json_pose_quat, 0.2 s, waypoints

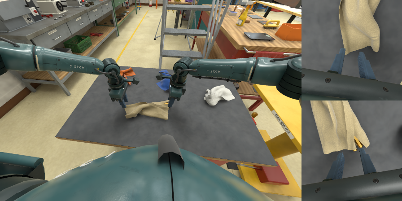R 499 -43 860, 0 11 -99, 100 0 0, 35. L 465 191 854, 1 -9 -100, -100 0 -1, 30. Base. Head 7 49. Camera 107 10 1306, 65 8 -75, 13 -99 0
{"right": {"position": [0.499, -0.043, 0.860], "rotation": [0.041, -0.707, -0.705, -0.039], "gripper": 0.035}, "left": {"position": [0.465, 0.191, 0.854], "rotation": [0.031, 0.706, -0.706, 0.035], "gripper": 0.030}, "base": [0.000, 0.000, 0.000], "head": [0.126, 0.854]}

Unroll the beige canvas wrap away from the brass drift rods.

{"right": {"position": [0.499, -0.035, 0.849], "rotation": [0.040, -0.707, -0.705, -0.040]}, "left": {"position": [0.466, 0.190, 0.837], "rotation": [0.031, 0.706, -0.706, 0.036]}}
